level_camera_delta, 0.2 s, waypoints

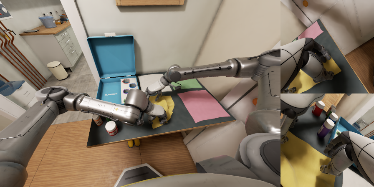R 83 492 410, -2 100 0, -99 -2 -17, 38, tips 14 24 134, 25 78 136, 7 78 135, -12 78 132. L 92 502 256, 1 100 0, -99 1 -16, 38, tips 14 -24 134, 25 -78 136, 6 -78 136, -12 -78 131. Base. Head -12 46. Camera 537, 0 72 69, 100 0 0

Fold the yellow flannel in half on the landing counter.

R498502499500500500500t500500499i500500499m500500500r500500500 L500500500500500500501t500500500i500500500m500500500r500500500 B500500500
